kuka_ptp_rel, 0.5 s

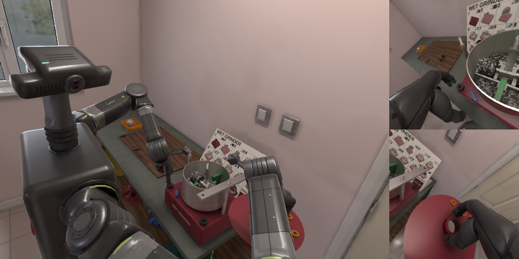R joints 126 76 -111 121 78 -71 47, 425 -326 342, 0 0 -100, 100 1 0, 41, tips 15 17 125, 23 73 125, 7 74 125, -10 43 56, -22 42 51. L joints 104 22 -112 127 73 -99 165, 360 103 208, 9 -13 -99, -53 -85 6, 73, tips 15 -3 124, 24 -91 125, 7 -90 125, -10 -40 66, -22 -40 59. Torso joints 382. Base. Camera -46 -549 812, 56 71 -43, 80 -59 8

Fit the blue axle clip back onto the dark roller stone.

R: PTP_REL {A1 -0.22, A2 0.04, A3 -0.16, A4 0.09, A5 -0.28, A6 0.24, A7 0.13}
R: GRIP(26.3)
L: PTP_REL {A1 -2.08, A2 -0.93, A3 -2.81, A4 -0.66, A5 -3.03, A6 1.62, A7 1.58}
SET_torso({t1 2.0})
